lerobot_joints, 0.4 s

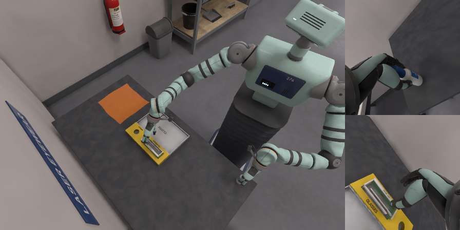R joints 32 44 -5 78 65 -84 29, 570 -419 156, 0 0 -100, 100 -1 0, 52, tips 12 7 105, 17 72 106, 3 71 105. L joints 38 32 -53 106 46 -94 87, 461 87 82, 0 0 -100, -99 11 0, 25, tips 13 -19 104, 18 -58 105, 3 -56 105. Torso joints 373. Base. Camera 890 -89 1083, -46 -28 -84, -55 83 2
{"right_j1.pos": 32.1, "right_j2.pos": 43.9, "right_j3.pos": -4.5, "right_j4.pos": 77.7, "right_j5.pos": 65.4, "right_j6.pos": -83.8, "right_j7.pos": 29.3, "right_grip.pos": 65, "right_thumb_x.pos": 12.2, "right_thumb_y.pos": 6.7, "right_thumb_z.pos": 104.6, "right_index_x.pos": 17.4, "right_index_y.pos": 71.6, "right_index_z.pos": 105.6, "right_middle_x.pos": 3.2, "right_middle_y.pos": 71.3, "right_middle_z.pos": 105.4, "left_j1.pos": 38.1, "left_j2.pos": 32.4, "left_j3.pos": -52.6, "left_j4.pos": 105.8, "left_j5.pos": 45.7, "left_j6.pos": -93.8, "left_j7.pos": 87.3, "left_grip.pos": 31, "left_thumb_x.pos": 12.7, "left_thumb_y.pos": -19.1, "left_thumb_z.pos": 104.3, "left_index_x.pos": 17.5, "left_index_y.pos": -58.2, "left_index_z.pos": 105.3, "left_middle_x.pos": 3.1, "left_middle_y.pos": -55.6, "left_middle_z.pos": 105.1, "t1.pos": 372.6, "forward.pos": 0.0, "left.pos": 0.0, "turn_left.pos": 0.0}

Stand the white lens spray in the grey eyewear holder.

{"right_j1.pos": 32.1, "right_j2.pos": 43.9, "right_j3.pos": -4.5, "right_j4.pos": 77.7, "right_j5.pos": 65.3, "right_j6.pos": -83.8, "right_j7.pos": 29.3, "right_grip.pos": 65, "right_thumb_x.pos": 12.3, "right_thumb_y.pos": 6.1, "right_thumb_z.pos": 104.5, "right_index_x.pos": 17.4, "right_index_y.pos": 71.6, "right_index_z.pos": 105.6, "right_middle_x.pos": 3.3, "right_middle_y.pos": 71.4, "right_middle_z.pos": 105.4, "left_j1.pos": 40.9, "left_j2.pos": 33.1, "left_j3.pos": -48.9, "left_j4.pos": 110.7, "left_j5.pos": 53.8, "left_j6.pos": -103.0, "left_j7.pos": 90.0, "left_grip.pos": 12, "left_thumb_x.pos": 14.7, "left_thumb_y.pos": -36.2, "left_thumb_z.pos": 99.4, "left_index_x.pos": 17.7, "left_index_y.pos": -46.1, "left_index_z.pos": 101.5, "left_middle_x.pos": 4.0, "left_middle_y.pos": -50.4, "left_middle_z.pos": 103.1, "t1.pos": 372.8, "forward.pos": 0.0, "left.pos": -0.2, "turn_left.pos": 0.0}
